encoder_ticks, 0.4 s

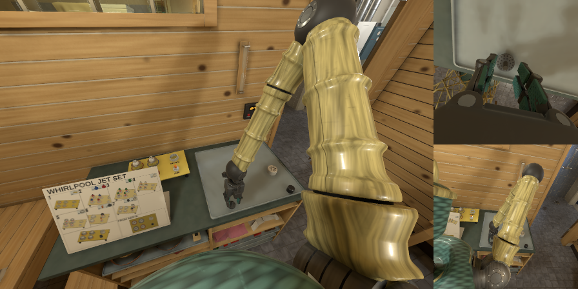R joints 134 23 7 140 -107 -22 102, 457 -247 68, 0 0 -100, -9 -100 0, 44. Torso joints 714. Base. Head -22 40. Camera 130 -32 752, 71 -28 -64, -37 -93 0
3569,2311,2131,3641,825,1795,3211,44,714,0,0,2048,1801,2503

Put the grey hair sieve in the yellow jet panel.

3541,2327,2142,3633,786,1777,3240,44,715,0,0,2048,1803,2503
